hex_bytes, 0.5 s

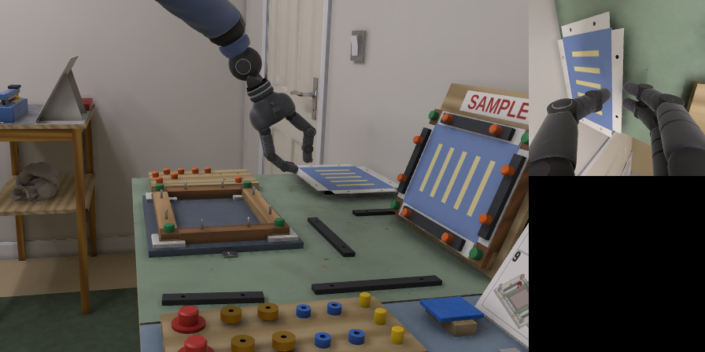R 90 271 1335, 50 86 8, -85 51 -15, 20, tips 0 -22 177, 15 21 178, -15 21 178. Base. Camera 339, 1 23 97, 100 -3 0

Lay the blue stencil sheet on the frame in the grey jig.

79B80B83C81A79A755DE5800800800800800800800800800800800800
